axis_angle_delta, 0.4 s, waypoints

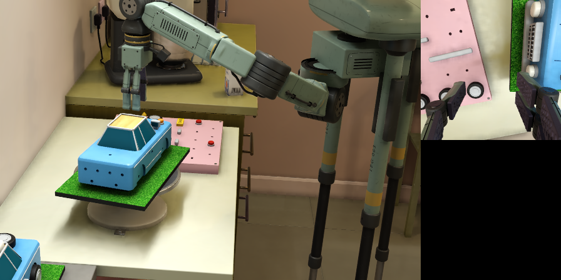R 745 -10 1061, 0 0 -100, 55 84 0, 64. Base. Camera 1088 1668 1662, -29 -88 -38, -96 29 5

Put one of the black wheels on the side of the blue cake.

position: 4.6 -8.0 -12.5; rotation: -0.12 -0.32 -0.94 1.2; gripper: 6.5
base: 0.0 0.0 0.0
